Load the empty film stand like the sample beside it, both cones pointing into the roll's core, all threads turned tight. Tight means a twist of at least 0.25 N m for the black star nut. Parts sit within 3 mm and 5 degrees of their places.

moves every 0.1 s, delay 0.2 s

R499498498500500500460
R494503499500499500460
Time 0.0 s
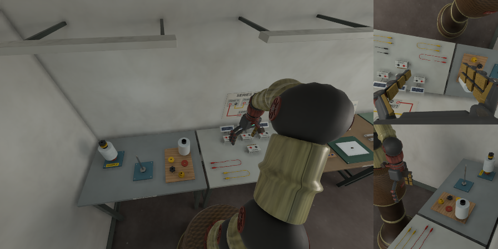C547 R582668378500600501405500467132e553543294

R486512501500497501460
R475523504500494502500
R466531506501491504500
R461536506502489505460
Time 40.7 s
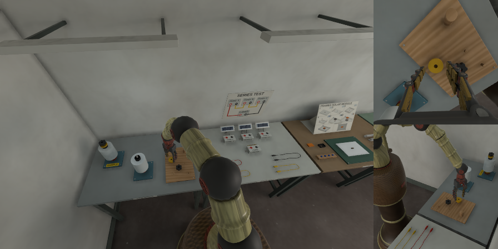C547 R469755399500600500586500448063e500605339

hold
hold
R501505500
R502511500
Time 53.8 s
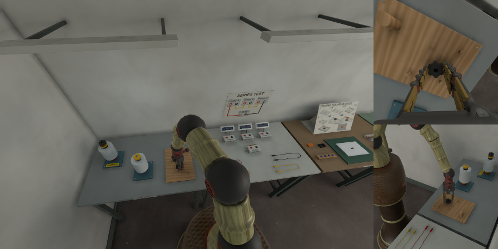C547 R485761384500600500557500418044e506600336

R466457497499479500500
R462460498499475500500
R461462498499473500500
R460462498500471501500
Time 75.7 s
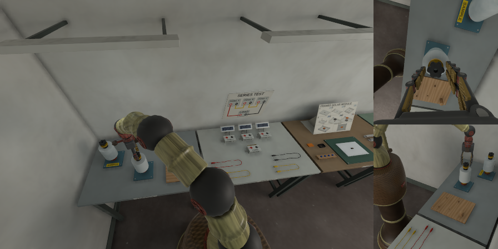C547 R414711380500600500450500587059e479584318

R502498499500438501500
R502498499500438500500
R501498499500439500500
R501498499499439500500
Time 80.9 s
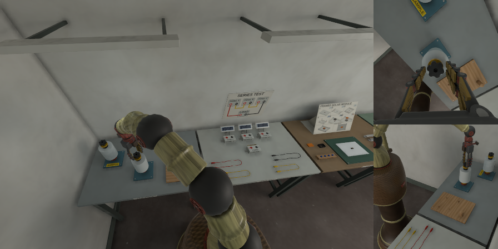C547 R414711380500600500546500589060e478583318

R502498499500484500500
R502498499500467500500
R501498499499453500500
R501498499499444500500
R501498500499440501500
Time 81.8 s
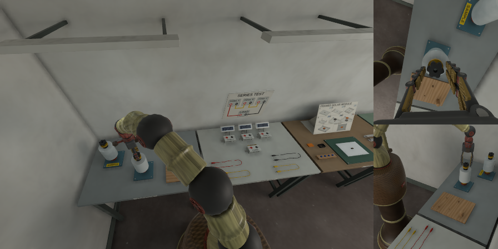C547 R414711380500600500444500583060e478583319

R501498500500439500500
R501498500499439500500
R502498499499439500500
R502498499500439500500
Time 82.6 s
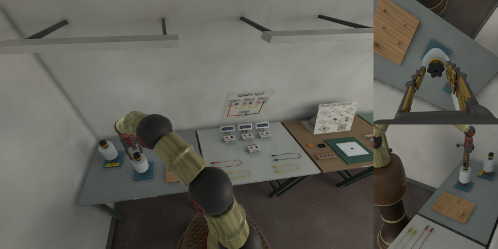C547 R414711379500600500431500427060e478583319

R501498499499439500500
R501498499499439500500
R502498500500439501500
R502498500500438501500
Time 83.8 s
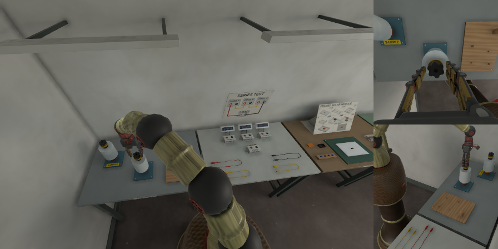C547 R414711380500600500598500521057e478583319

hold
hold
hold
hold
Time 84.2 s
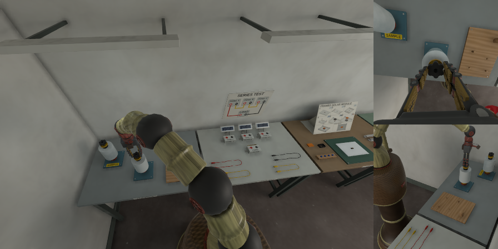C547 R414711380500600500596500529045e478583319

R501498499500500500490
Re500512500
hold
hold
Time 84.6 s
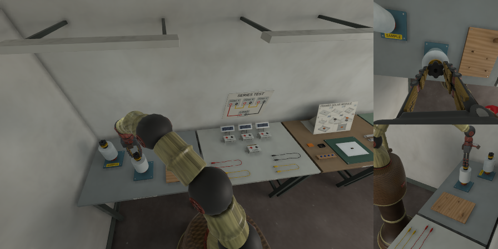C547 R414711380500600500596500528044e478583319

hold
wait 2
R501498499500517500500
R501498499500536500500
R501498499500551500500
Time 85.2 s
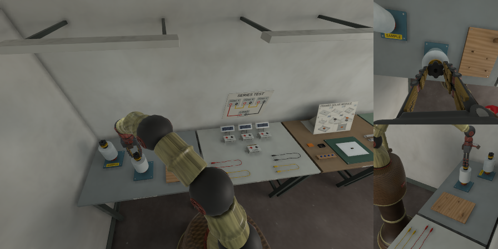C547 R414711380500600500596500527044e478584318

R501498499500558500500
R501498499501561500500
R501498499501562500500
R501498499501562499500
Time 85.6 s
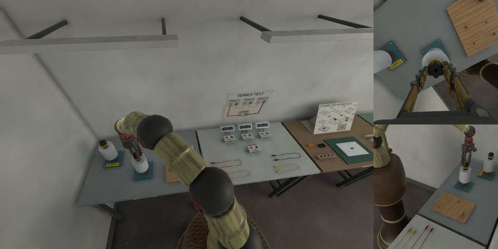C547 R414711380500600500589500454044e478584318

R501498499501562499500
R501498499501562499500
R500498499500562500500
R500498499500562500500
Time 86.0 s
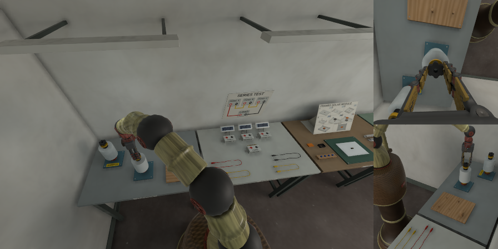C547 R414711380500600500520500402044e478584318

R500498499500563499500
R500498500500563499500
R501498500501562500500
R501498500501562500500
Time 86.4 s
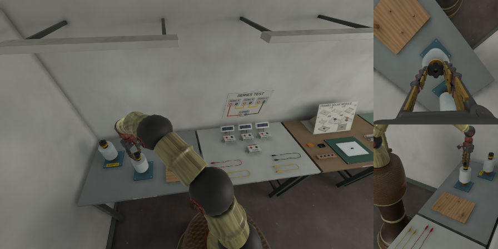C547 R414712380500600500436500423044e478584319

R501498500501562499500
R501498500501560499500
R501498500501556499500
R501498500501542499500
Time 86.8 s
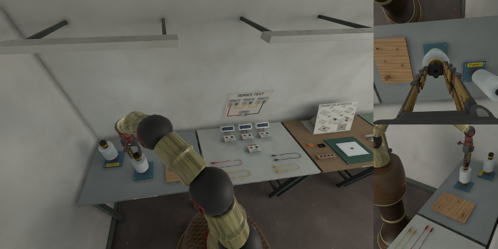C547 R414712380499600499400499501044e478584319

R501498500501526499500
R501498500500515499500
R501498500500510499500
R501498500500508499500
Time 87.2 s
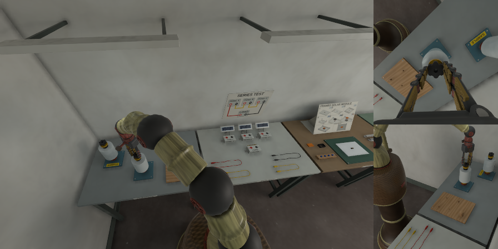C547 R414712380499600500414499552044e478584319

R501498500500507499500
R501498500500507499500
R501498500500507499500
R501498500500507499500
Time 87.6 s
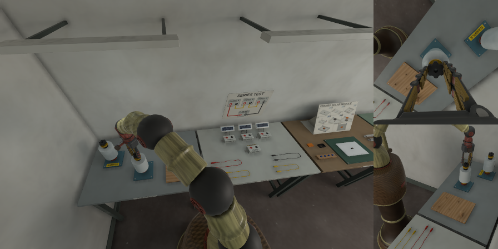C547 R414712380499600500421499561044e478584319

R501498500500507499500
R501498500500507499500
R501498500500507499500
R501498500500507499500
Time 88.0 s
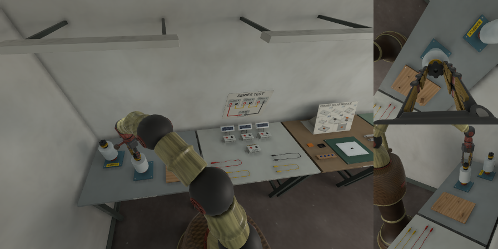C547 R414712380499600500429499570044e478584319

R501498500500507499500
R501498500500507499500
R501498500500509499500
R501498500500517499500
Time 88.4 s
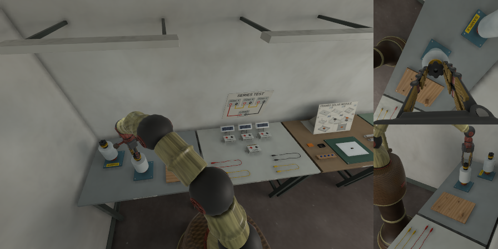C547 R414712380499600500435499576044e478584319

R501498500500526499500
R501498499500499500500
hold
hold
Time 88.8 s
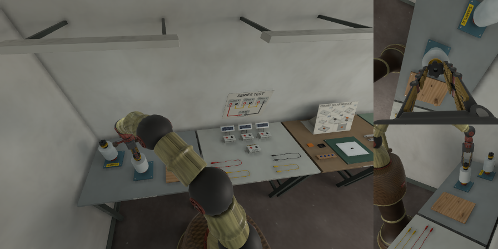C547 R414712380500600500451500587046e478584319

hold
hold
R502498500500502501500
R502498500500505501500
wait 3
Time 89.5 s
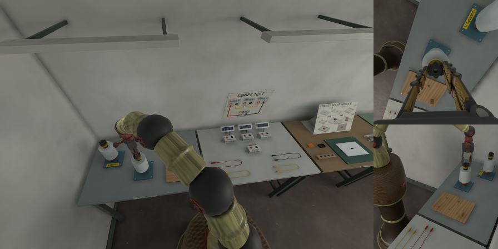C547 R414712380499600500443500582044e478584319

R502498499500504500515
hold
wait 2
R502498499
hold
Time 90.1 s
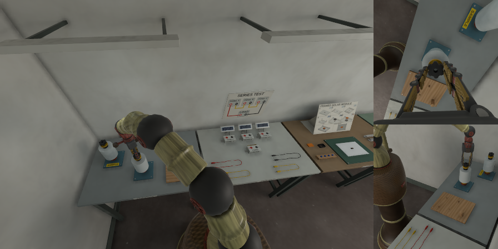C547 R414712380499600500444500583048e478584319

R502492498500501500540
R503480498500501500540
R507465495501500501540
R513454489501500501540
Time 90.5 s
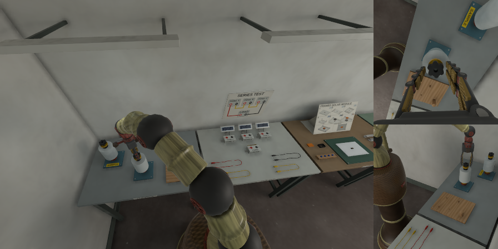C547 R414711379499600500446500584062e479583318

R519451483500500500540
R522455480499500499540
R521466481499500499537
R516477486
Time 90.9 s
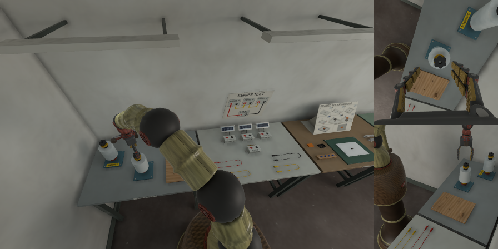C547 R419695375498600501447498585095e486571312

R510487492
hold
R502498499
hold
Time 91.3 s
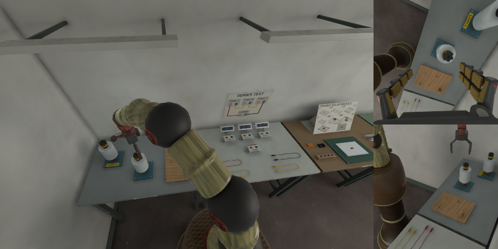C547 R425684370499600501447499585130e491562307

R502498498
hold
hold
R502498498
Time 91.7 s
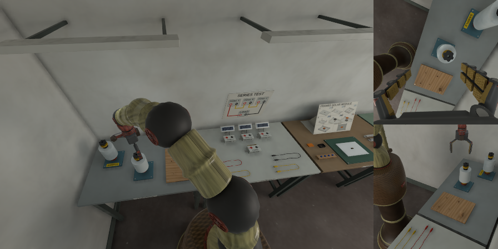C547 R425684370499600500447500585132e492562306

hold
R502498499
hold
hold
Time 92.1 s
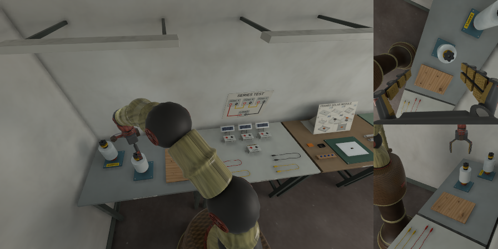C547 R425684369499600500447500585132e492562306

hold
hold
hold
hold
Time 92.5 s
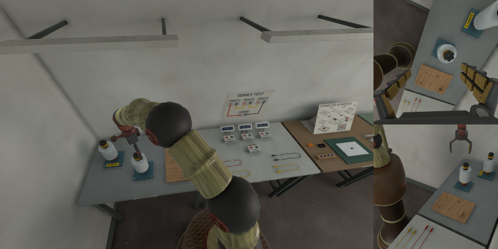C547 R425684369499600500447500585132e492562306

hold
hold
hold
hold
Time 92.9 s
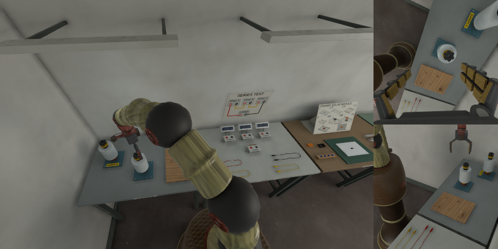C547 R425684369499600500447500585132e492562306

done
